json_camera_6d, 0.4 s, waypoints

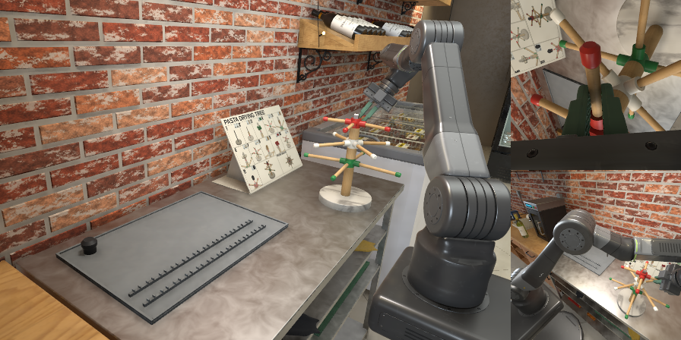R 380 -183 1324, -61 75 24, 72 66 -23, 11. Base. Camera 577, 5 -94 -35
{"arm": {"position": [0.380, -0.183, 1.324], "rotation": [0.329, -0.037, 0.943, 0.720, 0.656, -0.226], "gripper": 0.011}, "base": [0.000, 0.000, 0.000]}

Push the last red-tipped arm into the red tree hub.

{"arm": {"position": [0.378, -0.183, 1.322], "rotation": [0.329, -0.040, 0.944, 0.718, 0.659, -0.223], "gripper": 0.000}, "base": [0.000, 0.000, 0.000]}
